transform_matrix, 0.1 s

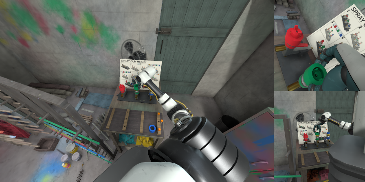R 516 -436 992, 3 7 -100, 99 -12 2, 44, tips 16 15 124, 24 74 126, 7 75 125, -10 43 56, -22 42 51. Base. Head -40 45. Camera 55 -57 1538, 54 -45 -71, -64 -77 0
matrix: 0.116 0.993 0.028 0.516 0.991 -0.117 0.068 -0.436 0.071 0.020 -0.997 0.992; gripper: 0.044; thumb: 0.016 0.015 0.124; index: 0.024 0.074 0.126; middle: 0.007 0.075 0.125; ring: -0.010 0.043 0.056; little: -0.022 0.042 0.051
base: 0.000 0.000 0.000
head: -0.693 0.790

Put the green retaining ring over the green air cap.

matrix: 0.115 0.993 0.028 0.515 0.991 -0.117 0.067 -0.436 0.070 0.020 -0.997 0.985; gripper: 0.029; thumb: 0.018 0.036 0.121; index: 0.023 0.062 0.124; middle: 0.007 0.066 0.123; ring: -0.010 0.042 0.056
